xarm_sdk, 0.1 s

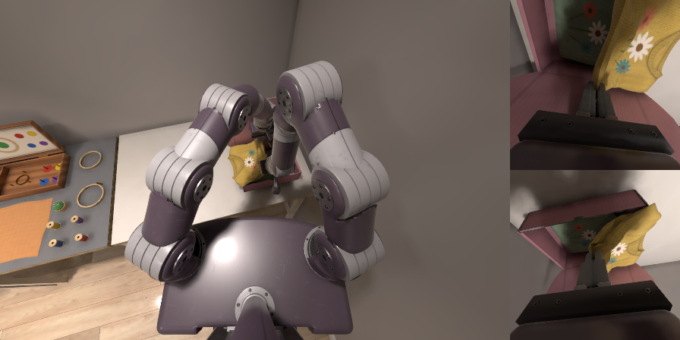R 403 -53 942, 48 13 -87, -25 97 0, 4. L 539 -25 939, 20 4 -98, -24 97 -1, 8. Base. Head 0 62. Camera 7 -1 1647, 47 0 -88, 0 -100 0
right.set_servo_cartesian([403.5, -52.8, 941.9, 179.9, 29.5, -165.4])
right.set_gripper_position(36)
left.set_servo_cartesian([539.2, -24.7, 938.6, -179.4, 12.0, -166.2])
left.set_gripper_position(71)
base.move(0.0, 0.0, 0.0)
head.move(-0.1, 61.9)

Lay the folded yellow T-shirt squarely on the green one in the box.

right.set_servo_cartesian([404.4, -55.0, 939.1, 179.9, 29.5, -165.4])
right.set_gripper_position(0)
left.set_servo_cartesian([540.2, -26.9, 935.7, -179.3, 12.0, -166.1])
left.set_gripper_position(50)
